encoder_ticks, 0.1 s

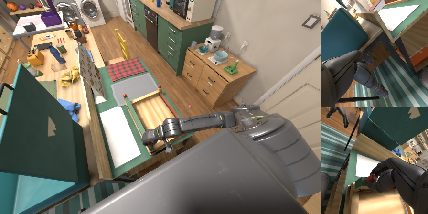R joints 20 52 -68 131 26 -50 17, 298 -68 1001, 1 3 -100, 51 86 3, 16, tips 12 25 104, 20 54 105, 5 53 105, -8 36 47, -18 35 43. L joints -64 54 -13 117 -49 -29 97, 140 320 885, 0 0 -100, -100 0 0, 81, tips 13 10 103, 18 -89 104, 3 -90 105, -11 -90 102, -24 -88 86. Torso joints 937. Base. Camera 114 -33 1602, 50 -26 -83, -47 -88 0
2274,2637,1270,3543,2344,1478,2236,16,12,25,104,20,54,105,5,53,105,-8,36,47,-18,35,43,1325,2661,1895,3375,1485,1714,3156,81,13,10,103,18,-89,104,3,-90,105,-11,-90,102,-24,-88,86,937,0,0,2048

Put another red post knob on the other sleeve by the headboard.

2272,2634,1269,3536,2341,1481,2234,1,14,37,101,19,46,103,5,48,103,-8,36,47,-18,35,43,1325,2661,1895,3375,1485,1714,3156,81,13,10,103,18,-89,104,3,-89,105,-11,-90,102,-24,-88,86,937,0,0,2048
